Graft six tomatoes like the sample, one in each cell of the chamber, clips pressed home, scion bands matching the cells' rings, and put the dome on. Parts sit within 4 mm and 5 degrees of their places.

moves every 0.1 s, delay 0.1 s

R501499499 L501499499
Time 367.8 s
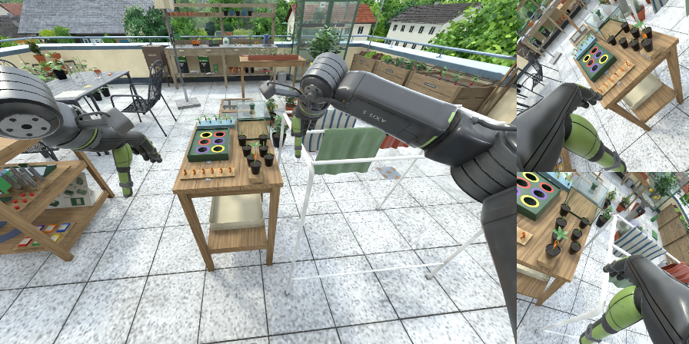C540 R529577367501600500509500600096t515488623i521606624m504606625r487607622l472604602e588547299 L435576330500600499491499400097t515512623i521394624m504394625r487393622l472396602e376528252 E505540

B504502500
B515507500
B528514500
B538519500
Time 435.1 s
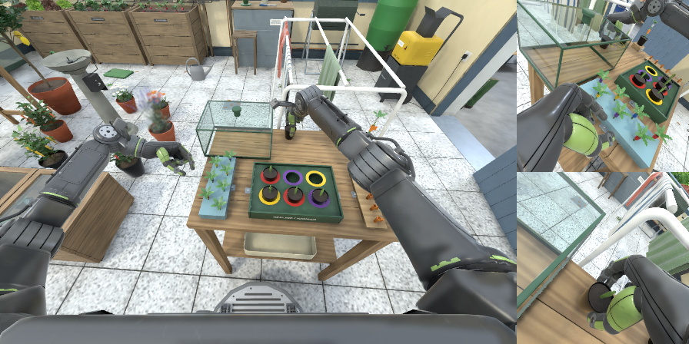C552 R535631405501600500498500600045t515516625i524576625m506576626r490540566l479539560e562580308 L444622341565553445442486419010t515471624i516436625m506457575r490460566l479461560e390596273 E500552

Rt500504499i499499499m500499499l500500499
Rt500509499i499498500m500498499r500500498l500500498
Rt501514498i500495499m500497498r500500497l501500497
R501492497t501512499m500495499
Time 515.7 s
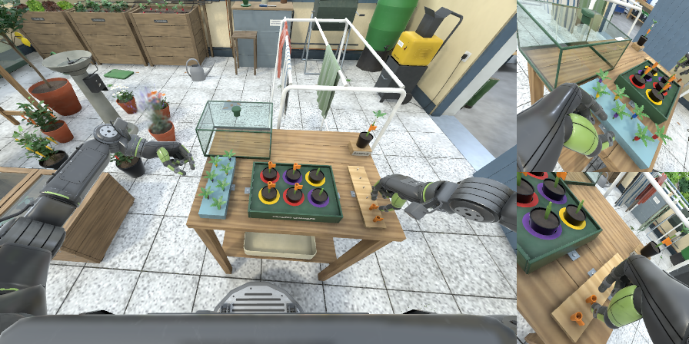C552 R590628316501600502472498596010t515529624i515565625m506543574r490540566l479539560e634550232 L444621341564553445443486419010t515471624i516436625m506457575r490460566l479461560e390596274 E500552

R499506499
R500513500
R500515500
R500512500500500501500
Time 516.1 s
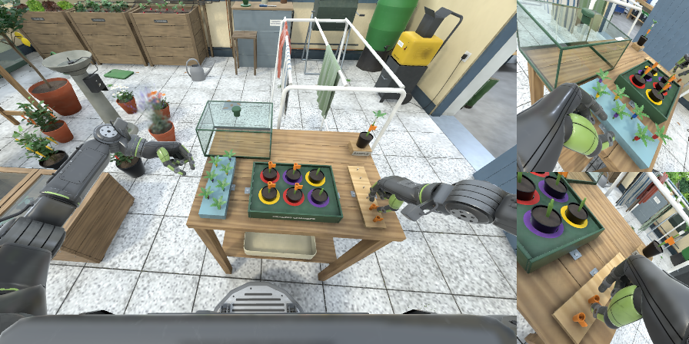C552 R590631316501600502472498596010t515529624i515565625m506543574r490540566l479539560e634551234 L444621341564553445443486419010t515471624i516436625m506457575r490460566l479461560e390596275 E500552

R499507499
hold
hold
hold
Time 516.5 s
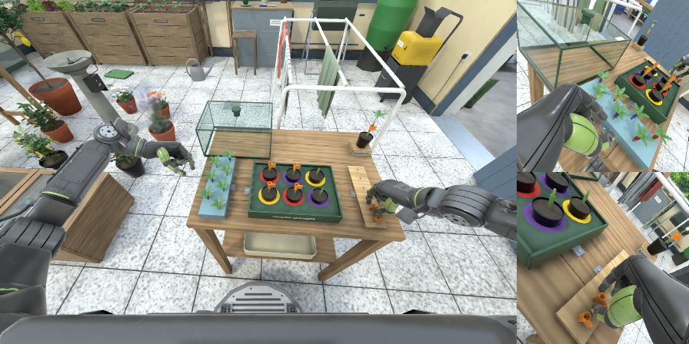C552 R590635316500600502472498596010t515529624i515565625m506543574r490540566l479539560e634553235 L444621341564553445442486419010t515471624i516436625m506457575r490460566l479461560e390596274 E500552

Rt500504500i500495500
hold
Ri500495500
Rt500503500i501494500
Rt500503500i501495500
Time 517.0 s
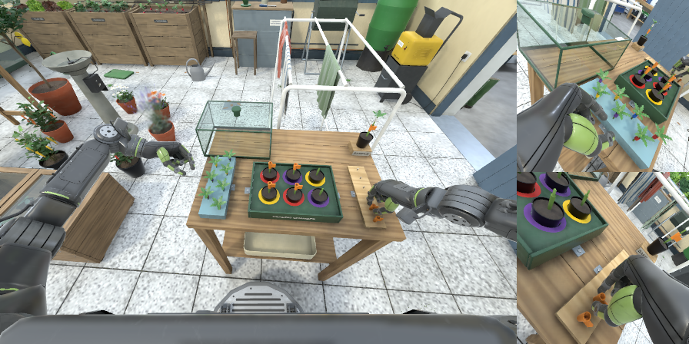C552 R590635316500600502472498596004t515533624i516560626m506543574r490540566l479539560e634553235 L444621341564553445443486419010t515471624i516436625m506457575r490460566l479461560e390596274 E500552

Rt500503500i501494500
Rt500499500i500498499
Rt501504499i501493498r500500499l500500499
Rt501509497i502489496m500500497r500500497l500500498
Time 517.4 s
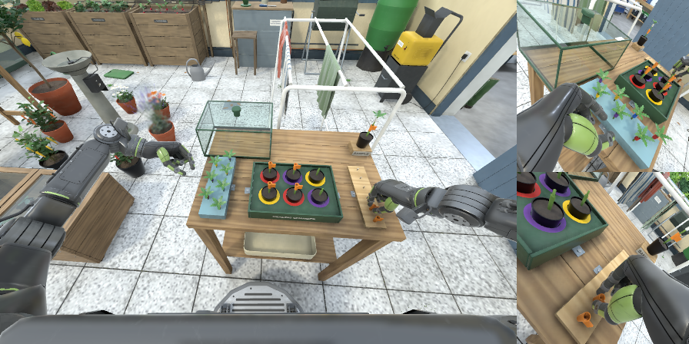C552 R590635316500600502472498596001t515534624i516557626m506543574r490540566l479539560e635553234 L444621341564553445443486419010t515471624i516436625m506457575r490460566l479461560e390596274 E500552

Rt501513496i502487495l501500497
R500493499m500500497r500500497
R500483499t501512496i502486495m500500497r500500497l501501497
R496475501i502487495m500500497
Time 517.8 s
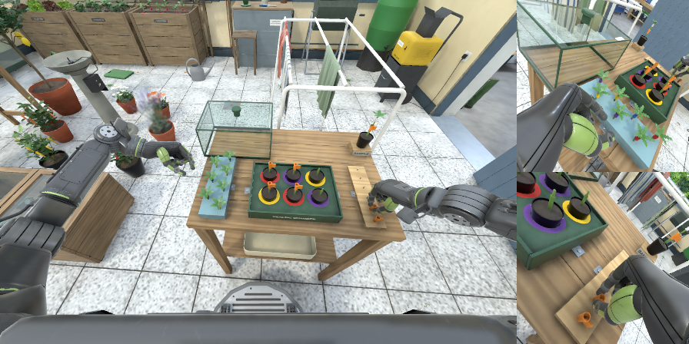C552 R590634316500600502472498596000t515535624i516556625m506544571r490540563l479539557e634553234 L444621341564553445442486419010t515471624i516436625m506457575r490460566l479461560e390596274 E500552

R488470506m500500497r500500497l500500498
R477472514m500500497r500500497l500500498
R467479521
R461484525m500500497r500501497l500501498
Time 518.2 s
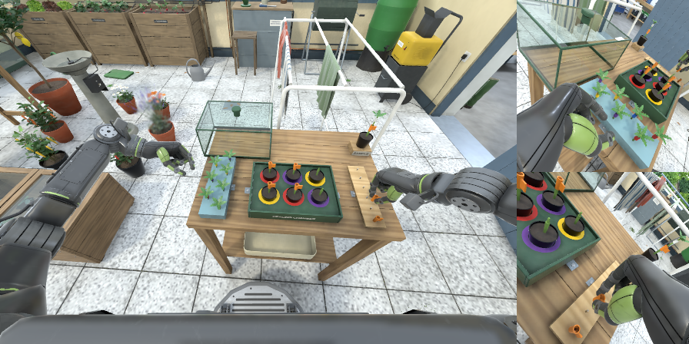C552 R585623319500600502472498596000t515535624i516555625m506544568r490540560l479539554e634554235 L444621342564553445443486419010t515471624i516436625m506457575r490460566l479461560e390596275 E500552

R459485527500500499500e490547545
R459484526m500500497l500501498
R460484526
R460485525t502513496m500501498r500501499l500501499
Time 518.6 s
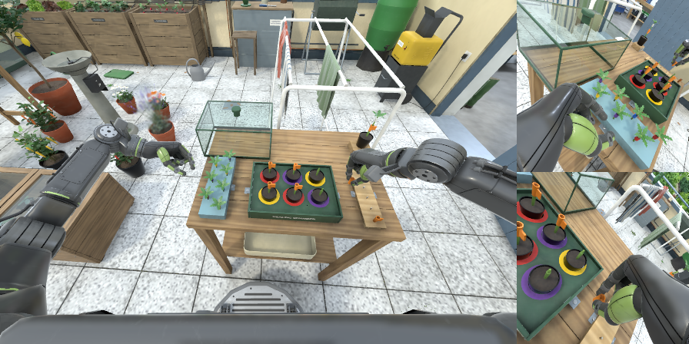C552 R568617331500600502472498596000t515535624i516555625m506544565r490541557l479540552e630573253 L444622341564553445442486419010t515471624i516436625m506457575r490460566l479461560e390596274 E500552

R461485524
R468491520
R479502512r499501499
R490507505
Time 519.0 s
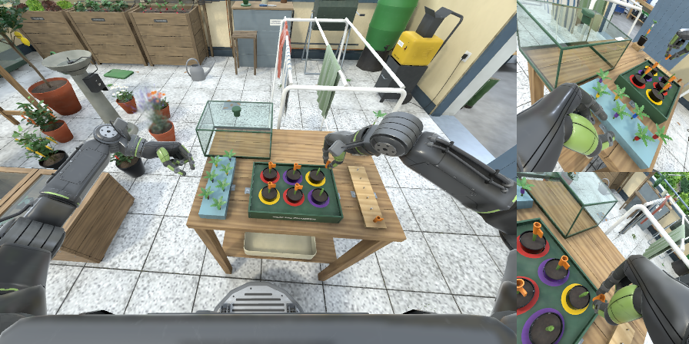C552 R552611341501600502472498596000t515535624i516555625m506545563r490542557l478541551e619583273 L444622341564553445443486419010t515471624i516436625m506457575r490460566l479461560e390596274 E500552

hold
hold
hold
hold
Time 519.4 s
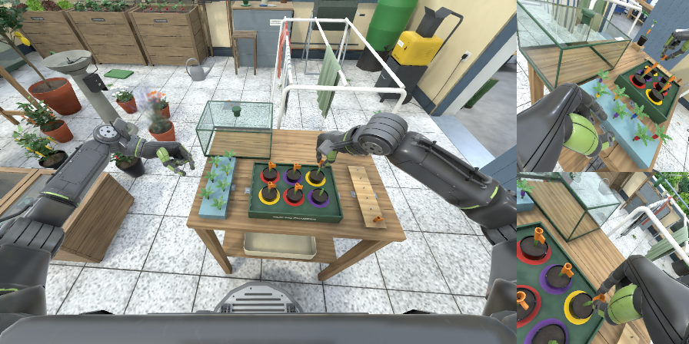C552 R550613343501600502472498596000t515535624i516555625m506545563r490542556l478541551e617585275 L444621341564553445443486419010t515471624i516436625m506457575r490460566l479461560e390596274 E500552

R500500499
hold
R501502499
R501505500
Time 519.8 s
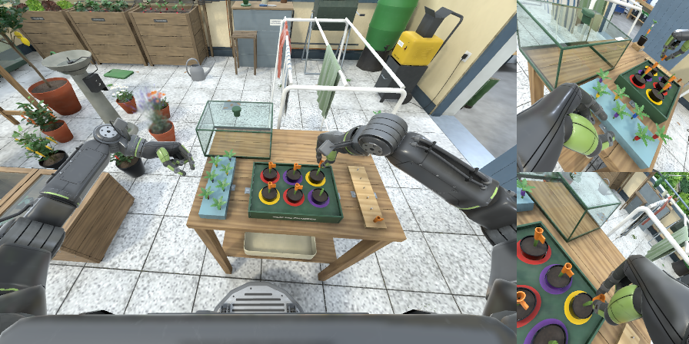C552 R550614343501600502472498596000t515535624i516555625m506545563r490542556l478541551e617585275 L444622341564553445442486419010t515471624i516436625m506457575r490460566l479461560e390596274 E500552

R501507500
R501506499
R500506499
R500505499
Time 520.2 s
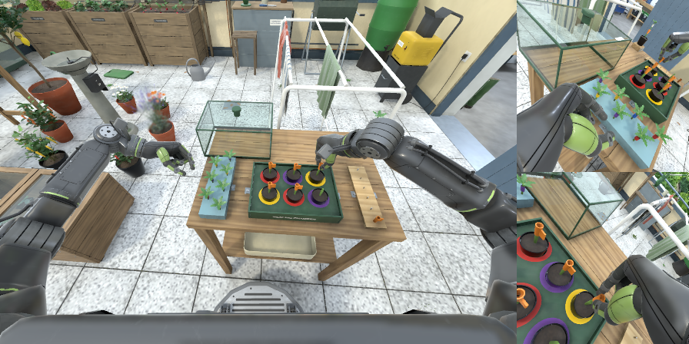C552 R550617343501600502472498596000t515535624i516555625m506545563r490542556l478541551e617586274 L444622341564553445442486419010t515471624i516436625m506457575r490460566l479461560e390596274 E500552

R500503499
hold
hold
hold
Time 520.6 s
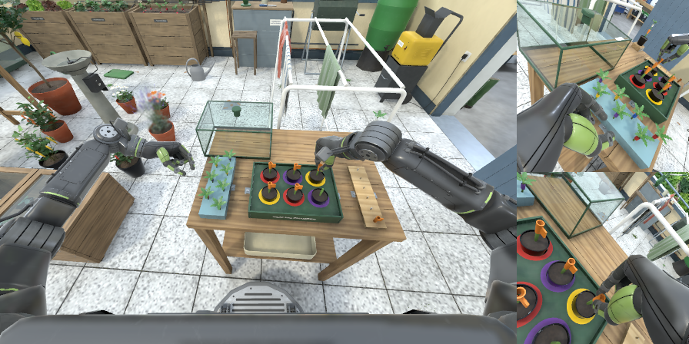C552 R550618343501600502472498596000t515535624i516555625m506545563r490542556l478541551e617586274 L444622341564553445442486419010t515471624i516436625m506457575r490460566l479461560e390596274 E500552

hold
R501499499
hold
hold
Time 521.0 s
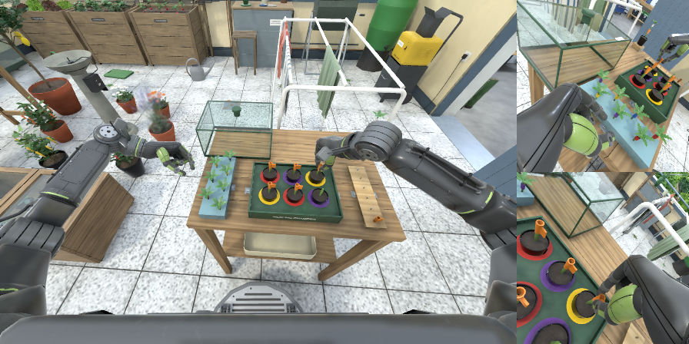C552 R550618343501600502472498596000t515535624i516555625m506545563r490542556l478541551e617586274 L444622341564553445442486419010t515471624i516436625m506457575r490460566l479461560e390596274 E500552

hold
Rt501507498i501494498
Rt500499500i500499500
Rt500498500i500502500
Rt500496500i500504500
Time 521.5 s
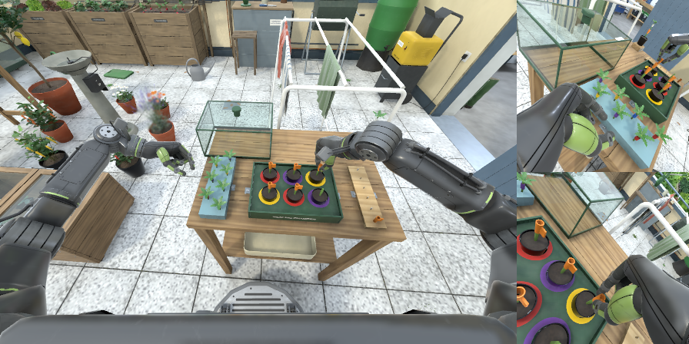C552 R550618343501600502472498596001t515535624i516556626m506545563r490542556l478541551e617586274 L444622341564553445442486419010t515471624i516436625m506457575r490460566l479461560e390596274 E500552

Rt500494500i499508499m500500502r500499502l500499501
Rt500494500i499508499m500501504r501497503l501497503
Rt500498500i499505500m500499507r500499506l501498505
Rm500499504r500499504
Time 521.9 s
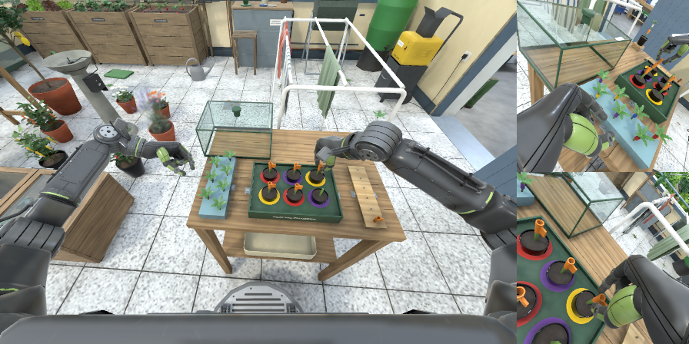C552 R550618343501600502472498596010t515529624i516562625m507545565r490541558l478540552e617586274 L444622341564553445442486419010t515471624i516436625m506457575r490460566l479461560e390596274 E500552

R501494498500500501500m500498505r500500503
R501485498m500499504r500500502l500500502
R502483495r500500502
R504489488501500500500r500500502l500500502
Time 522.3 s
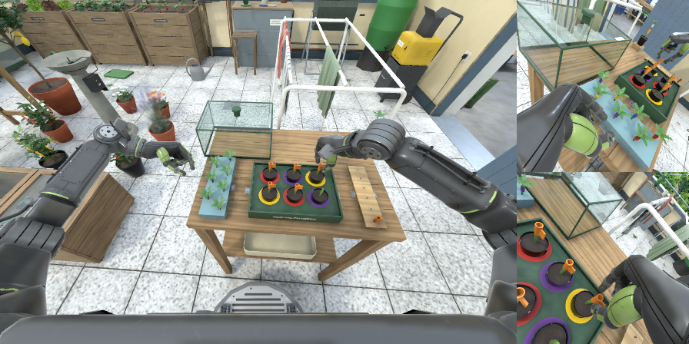C552 R550616343500600502472498596010t515529624i515565625m507543571r490540562l479539556e617585274 L444622341564553445442486419010t515471624i516436625m506457575r490460566l479461560e390596274 E500552

R504497486m500501502r500500502
R503502491r500500502l501500502
R502505496r500500502
R501508497
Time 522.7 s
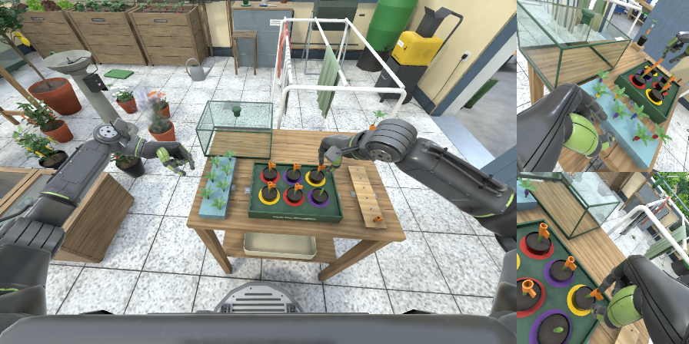C552 R551614339500600503473497596010t515529624i515565625m507544574r490540565l478539558e620584271 L444621341564553445442486419010t515471624i516436625m506457575r490460566l479461560e390596274 E500552

R500509497
R500512497
R501513497
R501513496
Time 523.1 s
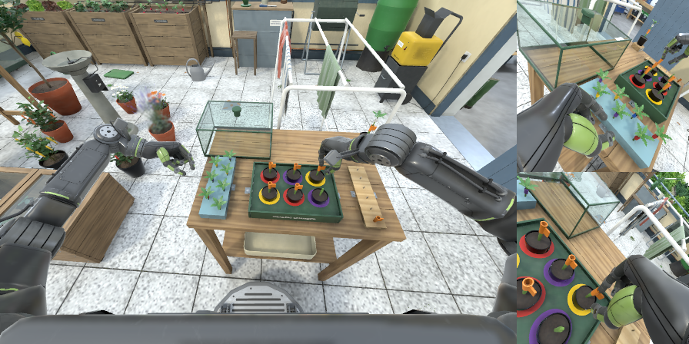C552 R552615339500600505473495596010t515529624i515564625m507544574r490540566l479539559e620584270 L444622341564553445442486419010t515471624i516436625m506457575r490460566l479461560e390596275 E500552

R501508497
R500499498i500501501
R499494503
R497494511
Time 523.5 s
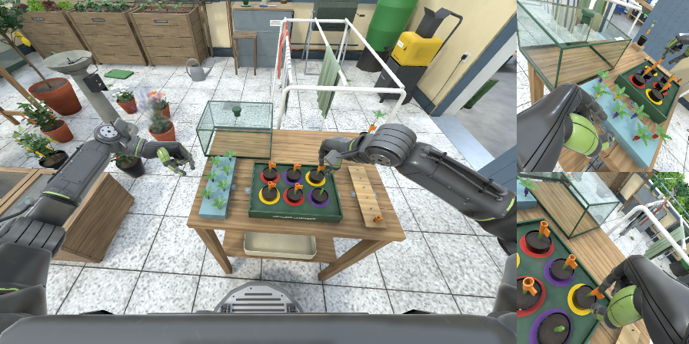C552 R552615339500600504473496596010t515529624i515565625m507544574r490540566l479539559e620584270 L444622342564553445442486419010t515471624i516436625m506457575r490460566l479461560e391596275 E500552

R496499512
R497508506
R500511502
R500510500
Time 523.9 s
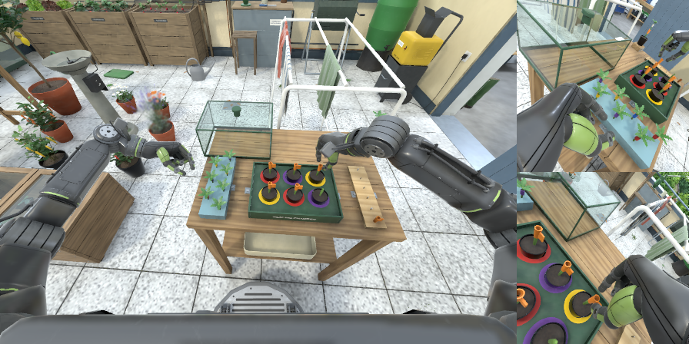C552 R550615343500600503472497596011t515529624i515565626m507544574r490540566l479539559e618585273 L444622341564553445442486419010t515471624i516436625m506457575r490460566l479461560e390596274 E500552

R500507499
hold
hold
hold
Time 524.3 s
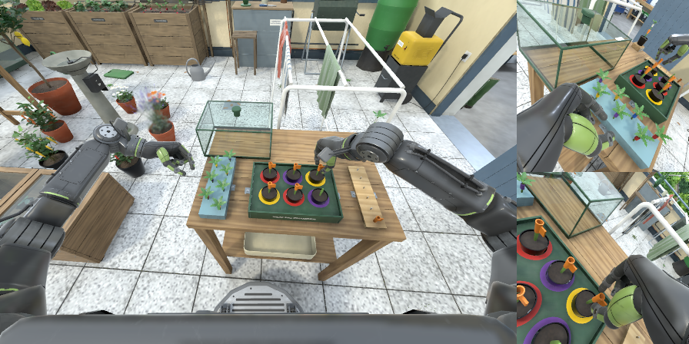C552 R550618343500600503472497596011t515529624i515565626m507544574r490540566l479539559e617587273 L444622341564553445443486419010t515471624i516436625m506457575r490460566l479461560e390596274 E500552

Rt500504501i500494500
hold
Rt500504500i501493499
Rt500506500i501493500
Rt500506500i501494500
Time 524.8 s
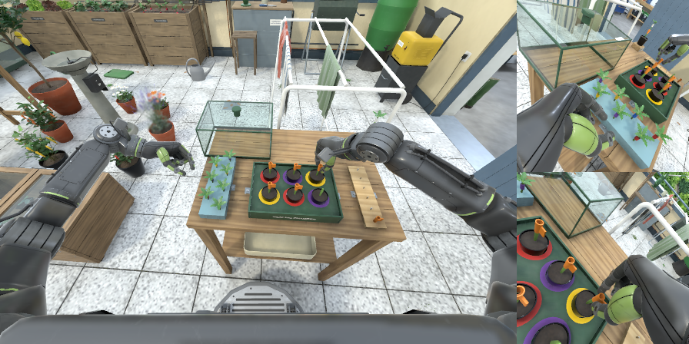C552 R550618343500600503472497596004t515532625i516559626m507544574r490540566l479539559e617587273 L444622341564553445442486419010t515471624i516436625m506457575r490460566l479461560e390596274 E500552

Ri500496500
Rt501504498i501495498
Rt501509496i502490496m500500498r500501498l500500498
Rt502513495i503486494m500500497r500500497
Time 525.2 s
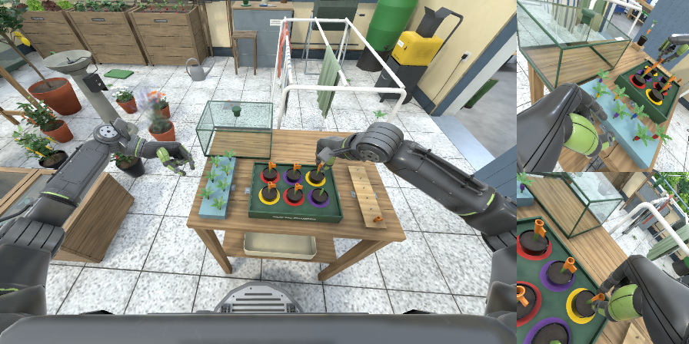C552 R550618343500600503472497596001t515535625i516557626m507544574r490540566l479539559e617587273 L444622341564553445442486419010t515471624i516436625m506457575r490460566l479461560e390596274 E500552

Ri502487495l501500497
R500498499t501514495m500500497r500500497
R500495499m500500497r500500497l501501497e501495502
R500494499m500500497
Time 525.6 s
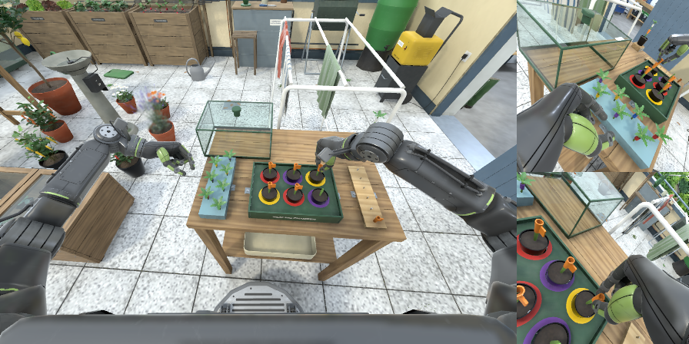C552 R550618343500600503472497596000t515535624i516555625m507544571r490540563l479539557e617587273 L444622341564553445442486419010t515471624i516436625m506457575r490460566l479461560e390596274 E500552

R501496499t502513496i502487495m500500497r500500497l500500498
Rm500500497l500500498
hold
Rm500500497r500501497l500501498
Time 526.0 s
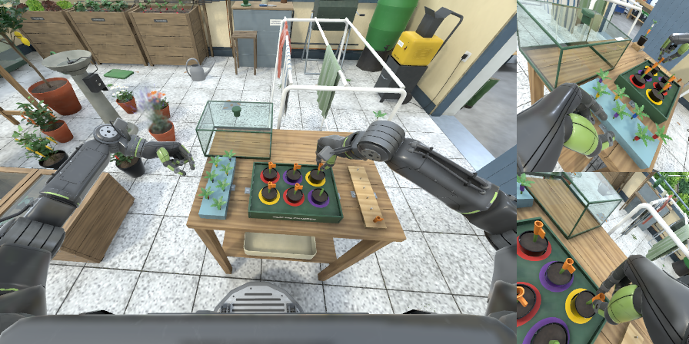C552 R550617343500600503472497596000t515535624i516555626m507544567r490540560l479540554e618585273 L444622341564553445442486419010t515471624i516436625m506457575r490460566l479461560e390596274 E500552

hold
hold
R500501499m500501498r499501499l500501499
R500504499
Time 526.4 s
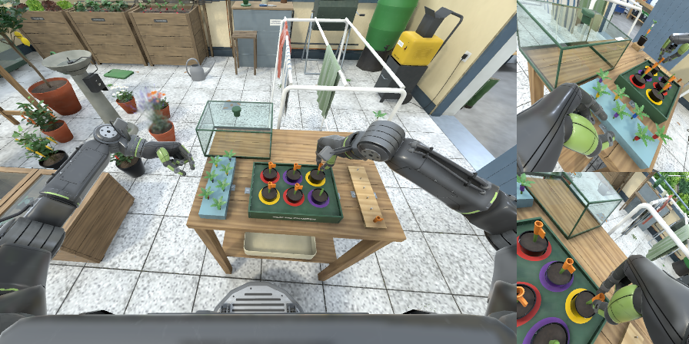C552 R550617343500600503472497596000t515535624i516555625m507544565r490541557l479541552e618585273 L444622341564553445442486419010t515471624i516436625m506457575r490460566l479461560e390596274 E500552

hold
R500501499r500502499
hold
hold
Rt502511497i502490497
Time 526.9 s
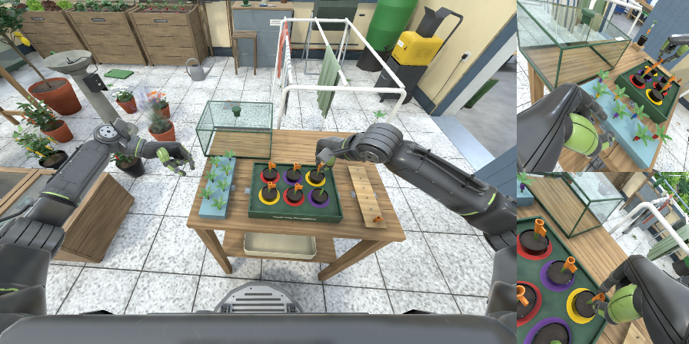C552 R550619343500600503472497596000t515535624i516555626m507545563r490543556l478541551e618586273 L444622341564553445442486419010t515471624i516436625m506457575r490460566l479461560e390596274 E500552

Rt501504499i501496499
Rt500499500i500501500r500499500
Rt500497500i499503500
Rt500495500i499505500
Rt500493500i499509500m500500503r500498503l501498502
Rt500495500i499507500m500499506r500498506l500498505
Rt500499500i499504500m500499504r500500505l501498505
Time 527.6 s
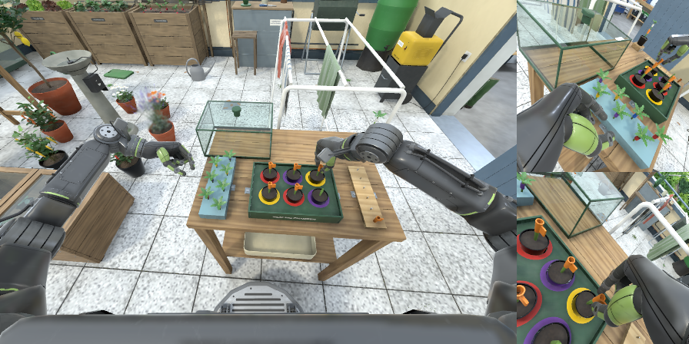C552 R550619343500600503472497596008t515530624i516560626m507545564r490542556l478541551e618586273 L444622341564553445442486419010t515471624i516436625m506457575r490460566l479461560e390596274 E500552

R500497499m499499506r500500503l500499503
R501489498m499500504r500500502l500500502
R502480497m499501503r500500502l500500502
R512482488m500500502r500500502
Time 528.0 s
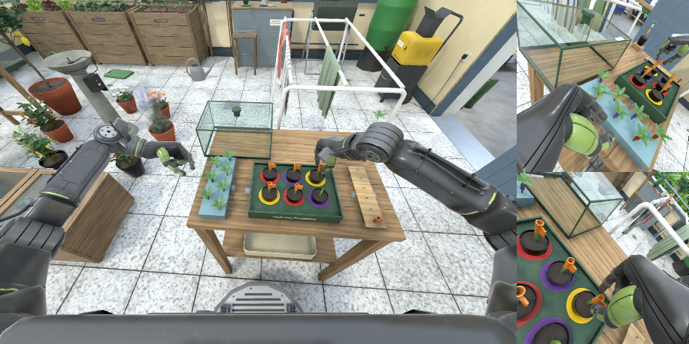C552 R550617343500600503472497596011t515529624i515565626m506544571r490541562l478539556e618585273 L444622341564553445442486419010t515471624i516436625m506457575r490460566l479461560e390596274 E500552

R524491477m500500502r500500502l501500502
R532503469r500500502
R535511466m500500502r500500502
R535515466l500500501
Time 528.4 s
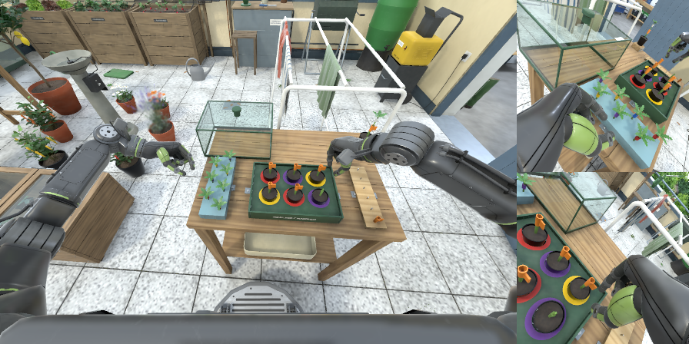C552 R559614335500600503473497596011t515529624i515565626m506544573r490541564l479539559e626579263 L444622341564553445442486419010t515471624i516436625m506457575r490460566l479461560e390596274 E500552

R534516467499500500500
R534516467
R534516467
R534516467
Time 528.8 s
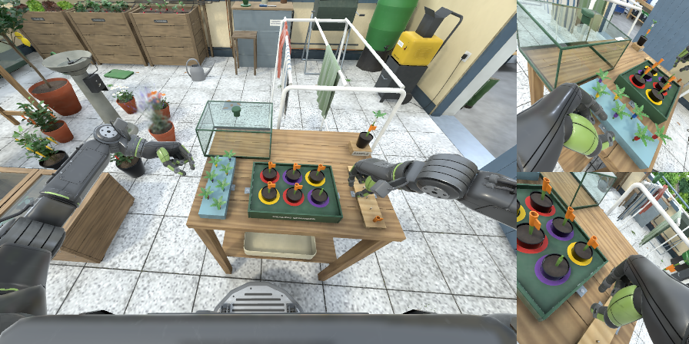C552 R574621321500600503472498596010t515529624i515565626m506544574r490541566l479539560e634563242 L444622341564553445443486419010t515471624i516436625m506457575r490460566l479461560e390596274 E500552

R533515468
R526511474
R518508482e496482486
R509504491
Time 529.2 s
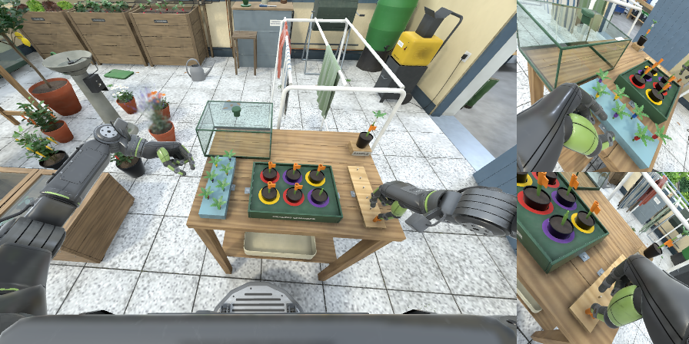C552 R587627308500600502472498596010t515529624i515565626m506544574r490541566l479539560e633543229 L444622342564553445442486419010t515471624i516436625m506457575r490460566l479461560e390596275 E500552

hold
R500499499
hold
R500500499
R500506500
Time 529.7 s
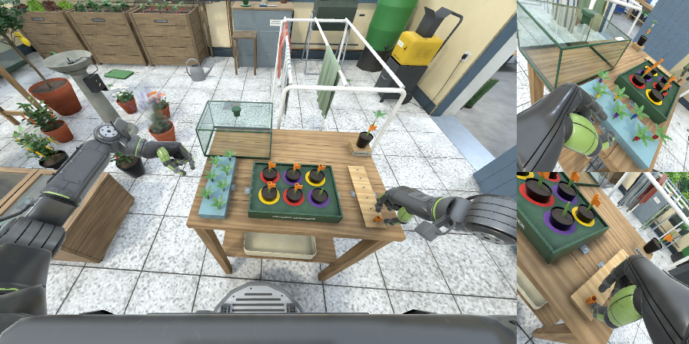C552 R590628306500600502472498596010t515529624i515565626m506544574r490541566l479539560e633541227 L444621342564553445442486419010t515471624i516436625m506457575r490460566l479461560e390596275 E500552

R499513501
R499515500
R499513499500500499500
R499507499
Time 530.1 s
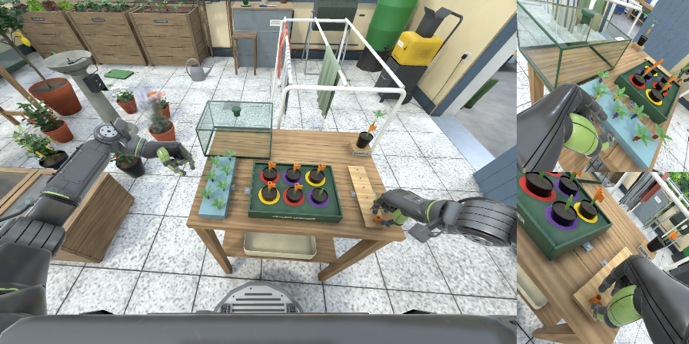C552 R590633306500600502472498596010t515529624i515565626m506544574r490541566l479539560e633544229 L444621342564553445443486419010t515471624i516436625m506457575r490460566l479461560e390596275 E500552

R499502499
hold
hold
Rt500505500i501493500
hold
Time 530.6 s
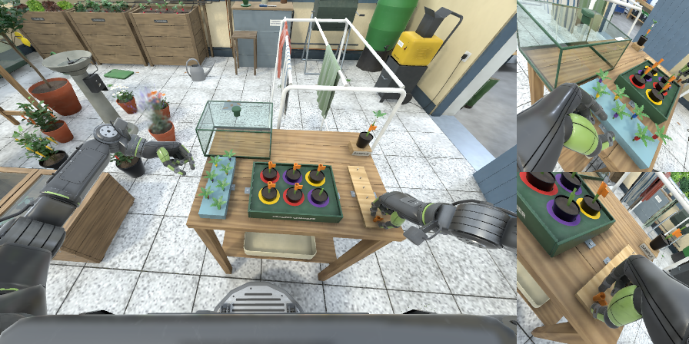C552 R589635306501600502472498596010t515529624i515565626m506544574r490541566l479539560e634546230 L444621342564553445443486419010t515471624i516436625m506457575r490460566l479461560e390596275 E500552

Rt500505500i501493500
Rt500505500i501493500
Rt500504500i500496500
Rt500505500i500498499
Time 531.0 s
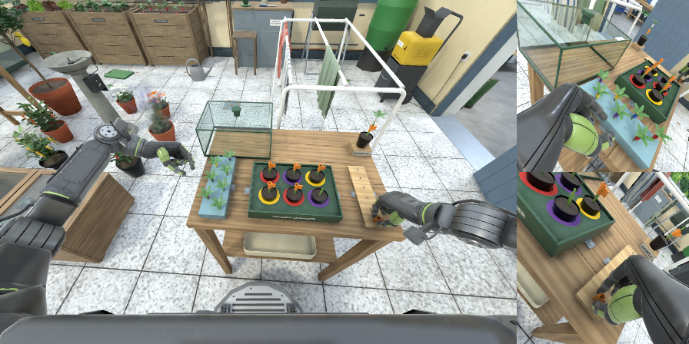C552 R589635306501600502472498596002t515534625i516558627m506544574r490541566l479539560e634546230 L444621342564553445443486419010t515471624i516436625m506457575r490460566l479461560e390596275 E500552

Rt500504498i501492497
Rt501508497i502487496m500500498r500500498l500501498
Rt501512495i503482494m500500497r500500497l501500497
hold
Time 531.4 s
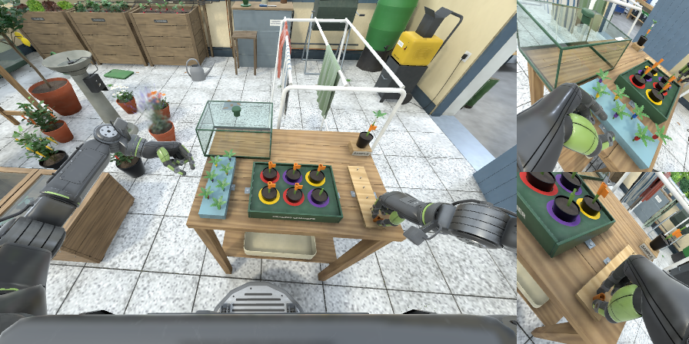C552 R589635306501600502472498596000t515536624i516557626m506544574r490541565l479539559e634546230 L444621341564553445442486419010t515471624i516436625m506457575r490460566l479461560e390596274 E500552

R500494499m500500497r500500497l501501497
R501482499i503484494m500500497r500500497l501500497
R495472501m500500497
R482469506m500500497r500500497l500500498
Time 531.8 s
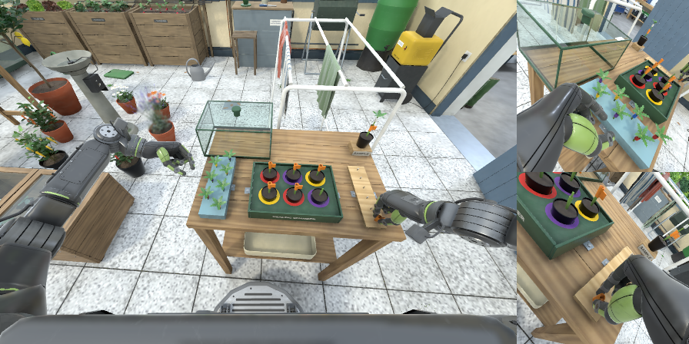C552 R590632306501600502472498596000t515535624i516555626m506544570r490541561l479540555e633544228 L444621341564553445443486419010t515471624i516436625m506457575r490460566l479461560e390596274 E500552

R468471512
R458477517t502513496i502486495m500500497r499501497l500500498
R453481520500500501500
R451482520m500500497l500501498
